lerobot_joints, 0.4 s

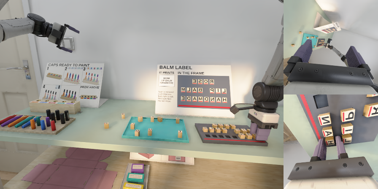R joints 36 58 -111 66 83 -18 -89, 263 -534 830, 0 0 -100, 95 30 0, 29. L joints -42 11 40 136 92 -74 22, 224 327 1194, 62 -66 -42, 27 -33 91, 94. Torso joints 724. Base. Camera -434 -331 1151, 89 38 -27, 39 -92 0
{"right_j1.pos": 36.1, "right_j2.pos": 58.0, "right_j3.pos": -111.2, "right_j4.pos": 65.6, "right_j5.pos": 83.0, "right_j6.pos": -17.5, "right_j7.pos": -88.6, "right_grip.pos": 31, "left_j1.pos": -41.8, "left_j2.pos": 11.0, "left_j3.pos": 40.2, "left_j4.pos": 136.2, "left_j5.pos": 92.3, "left_j6.pos": -74.3, "left_j7.pos": 22.5, "left_grip.pos": 100, "t1.pos": 723.8, "forward.pos": 0.0, "left.pos": 0.0, "turn_left.pos": 0.0}

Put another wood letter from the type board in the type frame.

{"right_j1.pos": 37.8, "right_j2.pos": 60.7, "right_j3.pos": -111.5, "right_j4.pos": 70.0, "right_j5.pos": 78.1, "right_j6.pos": -18.8, "right_j7.pos": -84.0, "right_grip.pos": 31, "left_j1.pos": -41.8, "left_j2.pos": 10.9, "left_j3.pos": 40.1, "left_j4.pos": 136.2, "left_j5.pos": 92.2, "left_j6.pos": -74.2, "left_j7.pos": 22.5, "left_grip.pos": 100, "t1.pos": 723.9, "forward.pos": -0.2, "left.pos": 0.1, "turn_left.pos": 0.0}
